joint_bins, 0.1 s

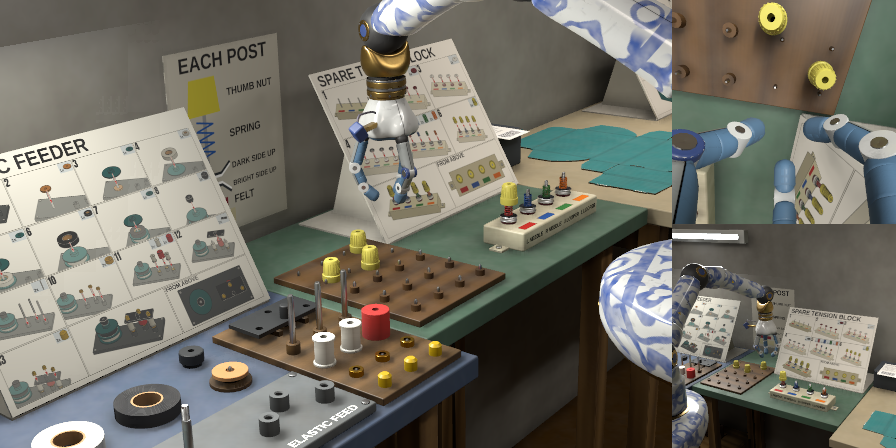R joints -8 52 -40 75 33 65 0, 602 -145 103, -1 -1 -100, 82 -57 -1, 35, tips 0 -25 146, 22 13 146, -22 13 146. Torso joints 521. Base. Camera -34 1266 582, 44 -84 -32, -89 -45 -4

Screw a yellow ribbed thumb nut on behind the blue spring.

131 132 136 119 123 128 105 62 128 128 128 128 128 128 128 128 128 128 128 128 128
